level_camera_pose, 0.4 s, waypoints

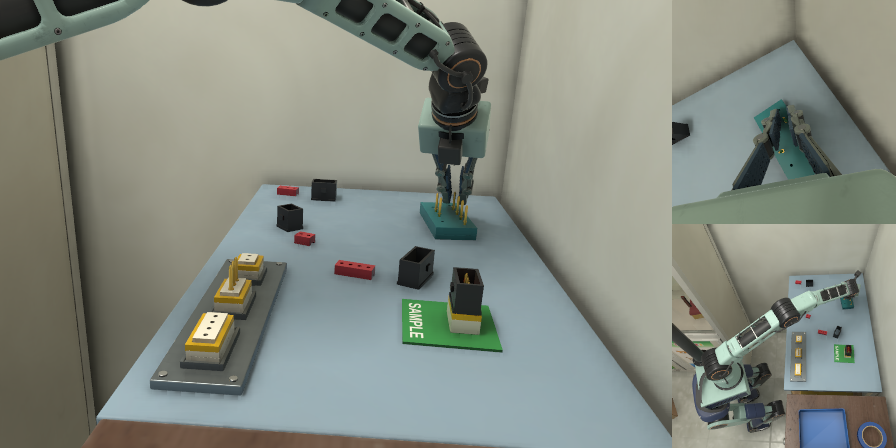R 208 249 935, 20 78 59, 95 -1 -31, 14. Base. Camera 301, 1 32 95, 100 -4 0
R552562484520578559595499469014 B500500500

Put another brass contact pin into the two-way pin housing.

R552562484520578559595499469000
